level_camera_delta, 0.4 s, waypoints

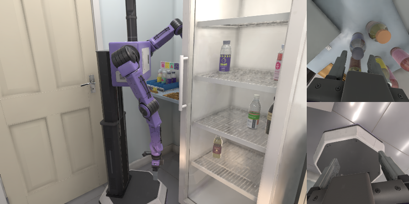R 4 872 1130, 0 100 0, -18 0 -98, 94. L 311 262 1776, 0 100 0, 98 0 -18, 50. Base. Camera 1341, -1 30 95, 100 2 0

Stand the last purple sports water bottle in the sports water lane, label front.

R500500500 L500527499 B500500500
